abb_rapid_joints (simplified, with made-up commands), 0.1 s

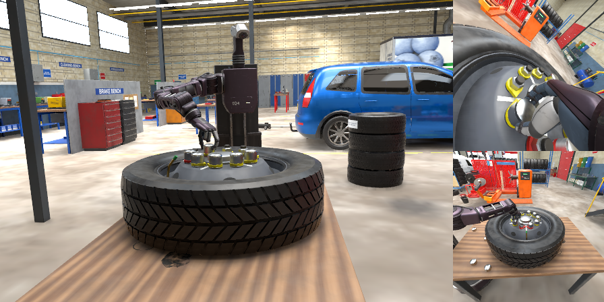R joints 74 47 -75 74 100 -59 -38, 585 -194 243, 0 1 -100, 54 84 1, 36, tips 12 14 104, 20 64 105, 5 61 105, -8 36 46, -18 35 42. Torso joints 696. Base. Camera 1972 -244 463, -98 8 -17, 9 100 -3
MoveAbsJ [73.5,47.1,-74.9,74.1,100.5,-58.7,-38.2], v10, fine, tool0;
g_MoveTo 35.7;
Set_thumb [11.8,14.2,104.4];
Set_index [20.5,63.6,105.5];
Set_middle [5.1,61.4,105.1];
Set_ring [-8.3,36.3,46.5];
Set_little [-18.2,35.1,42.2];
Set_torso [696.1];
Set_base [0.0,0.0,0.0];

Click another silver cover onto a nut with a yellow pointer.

MoveAbsJ [73.5,47.1,-74.9,74.2,100.4,-58.6,-38.1], v10, fine, tool0;
g_MoveTo 38.0;
Set_thumb [11.8,12.2,104.4];
Set_index [21.5,65.6,105.5];
Set_middle [5.1,63.5,105.1];
Set_ring [-8.6,35.7,47.0];
Set_little [-18.2,35.2,42.8];
